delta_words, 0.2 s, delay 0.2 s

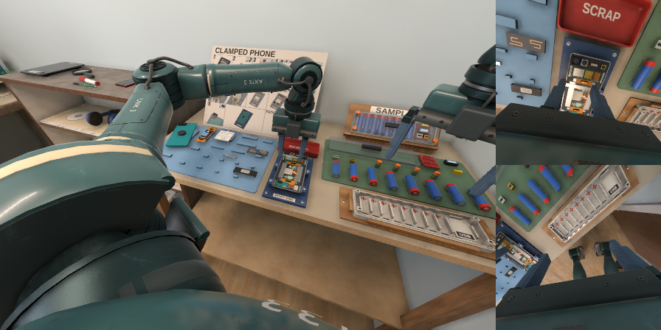R 309 211 244, 0 100 0, 67 0 -74, 110. L 121 324 436, 1 100 0, 94 0 -35, 45. Base. Head 48 40. Camera 386, 0 64 77, 100 0 0

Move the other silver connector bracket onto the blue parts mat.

R right 0 L left 82 down 4 away 26 tipaway 0 close 10 B500500500
